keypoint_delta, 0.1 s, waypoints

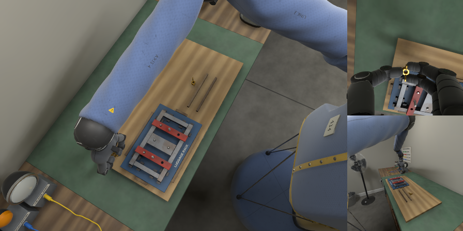R -258 918 216, -1 100 0, 32 0 95, 5, tips 0 -16 158, 15 12 160, -15 11 160. Base. Camera 992, -5 93 37, 100 5 0

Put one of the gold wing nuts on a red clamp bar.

R572490499512500503490500496t500508496i500493497m500493497 B500500500
